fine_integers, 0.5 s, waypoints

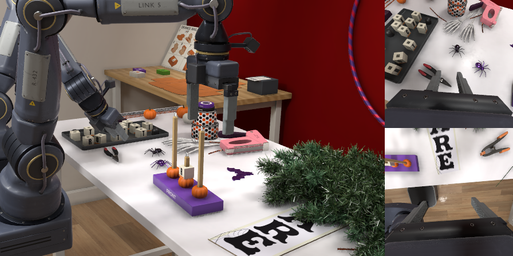R 321 -501 303, 0 0 -100, 0 -100 0, 110. L 430 144 86, 62 18 -76, 28 -96 0, 38. Base. Camera -254 -1316 571, 53 80 -27, 84 -54 3
32087,-50062,30262,-31402,0,34,11000,42997,14434,8641,-28334,-4062,-10355,3822,0,0,0

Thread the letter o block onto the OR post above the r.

32106,-50050,30267,-31418,1,15,11000,44737,33484,8150,-27174,-6880,-9887,3822,-1,-2,0
